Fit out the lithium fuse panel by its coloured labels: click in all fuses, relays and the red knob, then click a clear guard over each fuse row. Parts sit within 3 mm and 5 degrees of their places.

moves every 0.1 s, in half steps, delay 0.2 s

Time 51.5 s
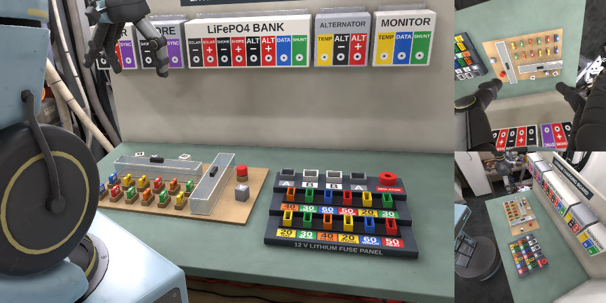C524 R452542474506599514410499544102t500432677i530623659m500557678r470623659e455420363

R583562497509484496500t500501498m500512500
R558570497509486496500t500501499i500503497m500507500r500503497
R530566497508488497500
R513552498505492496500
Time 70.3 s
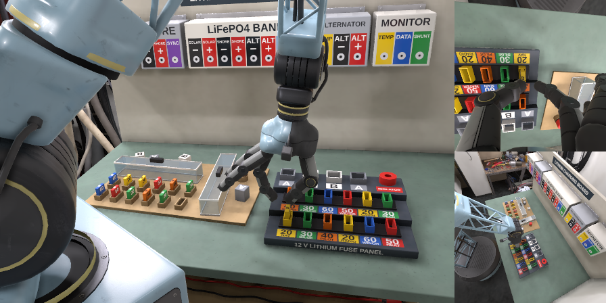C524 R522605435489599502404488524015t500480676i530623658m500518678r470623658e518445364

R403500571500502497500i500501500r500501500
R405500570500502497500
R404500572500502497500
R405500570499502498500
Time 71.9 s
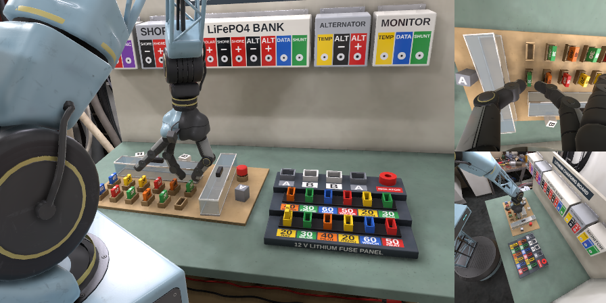C524 R468611475494600502404494529016t500479676i530625657m500518678r470625657e489450405

R500508500
R500518500
R500524500
R502522499
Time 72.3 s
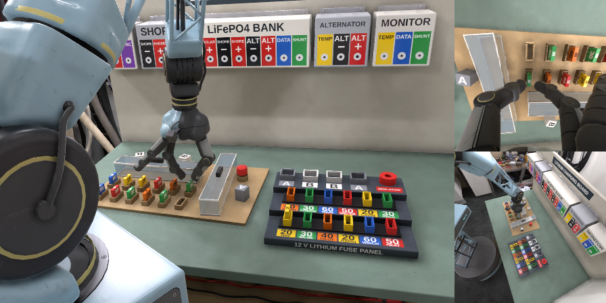C524 R468611475494600502404494529016t500479676i530625657m500518678r470625657e489451406

R502516499
R500512500
hold
R500502500
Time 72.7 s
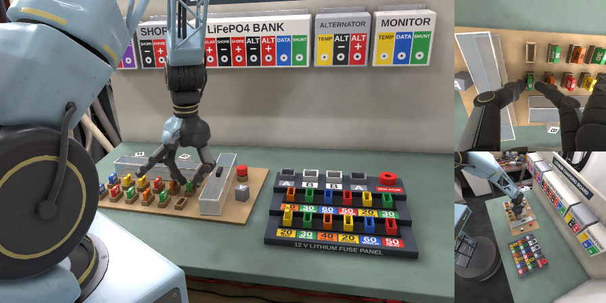C524 R468616475494600502404494529016t500479676i530625657m500518678r470625657e490453408

hold
Rt500503500m500497500
Rt500505500m500496500
Rm500496500
Rt500505500m500495500
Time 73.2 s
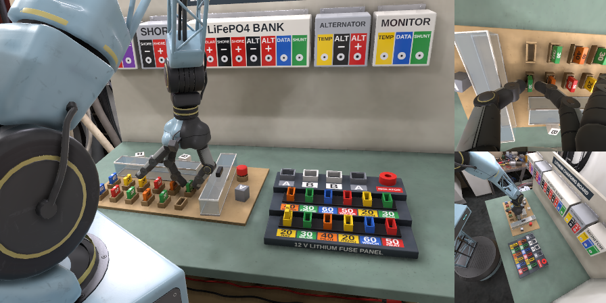C524 R468617475494600502404494529015t500480676i530625657m500518678r470625657e490454409

Rt500505500m500496500
Rt500502500m500500501
Rt500513494i500498502m500480490r500498502
Rt500525486i500495505m500460475r500495505
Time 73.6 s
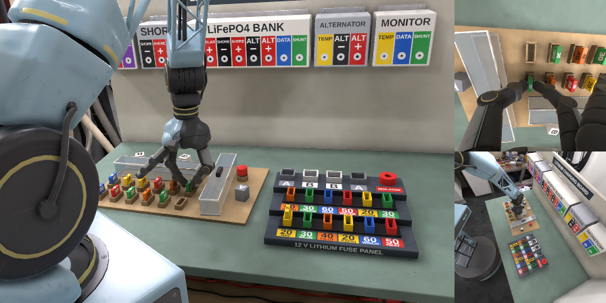C524 R468617475494600502404494529006t500484676i530625657m500514678r470625657e490454409

Rt500535478i500491508m500448461r500491508
Ri500491507r500491507
Ri500492506r500492506
Ri500492506r500492506
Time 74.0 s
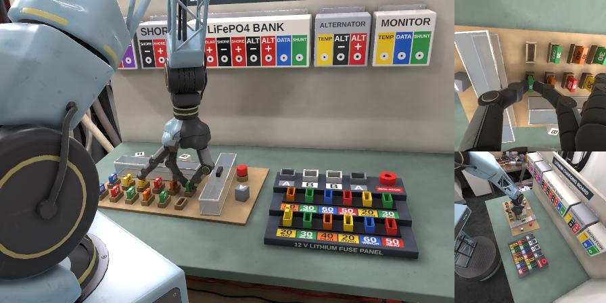C524 R468617475494600502404494529002t500487674i530619662m500512677r470619662e490454409

Ri500492505r500492505
Ri500492505r500492505
R500492500
R500482500i500493504r500493504
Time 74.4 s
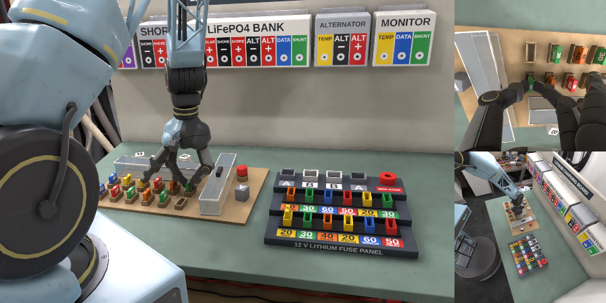C524 R468617475494600502404494529001t500488674i530611668m500512677r470610668e490454409

R502464499
R505448496
R524438485i500496502r500496502
R549438465
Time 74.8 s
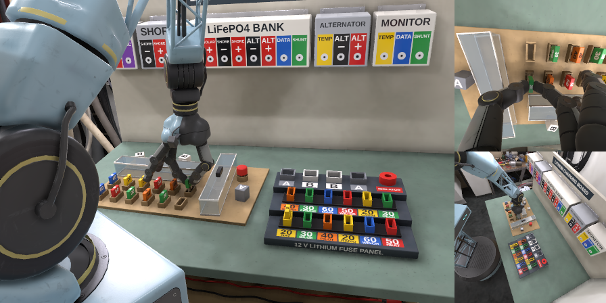C524 R468613475494600502404494529001t500488674i530602673m500512677r470602673e490452407

R576452448500498503500
R589468438501498504500i500498501r500498501
R596484435501498504500
R597494432500498503500
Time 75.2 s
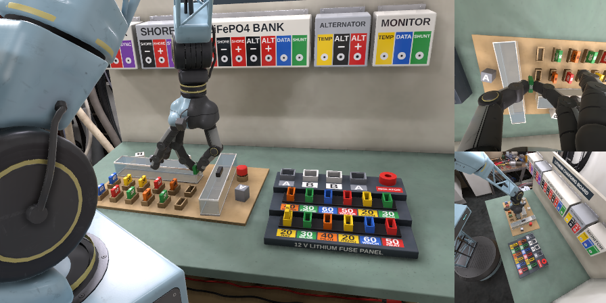C524 R477601469494600502404494528001t500488674i530599675m500512677r470599675e493444394

R598498431500498503500
R599500432500498503500
R599500432500498503500
R598502434500496503500
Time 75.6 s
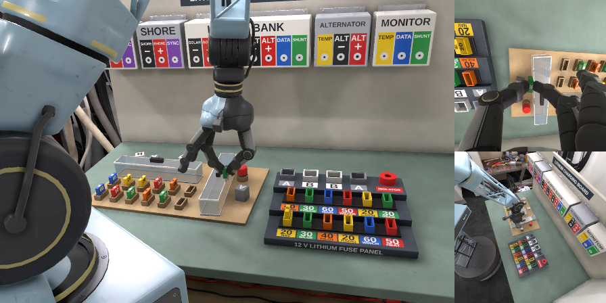C524 R496599455492600503404491527001t500488674i530598675m500512677r470598675e503441380

R597502432
R597500432500498503500
R589502438500498503500
R577508449501498502500
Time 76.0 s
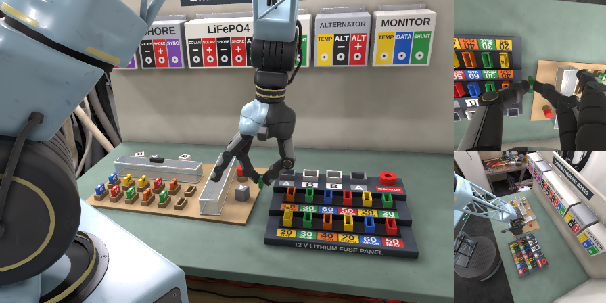C524 R516599441489599503404489524001t500488674i530598675m500512677r470598675e513442367

R555514463
R532518479
R513516490
R505508496
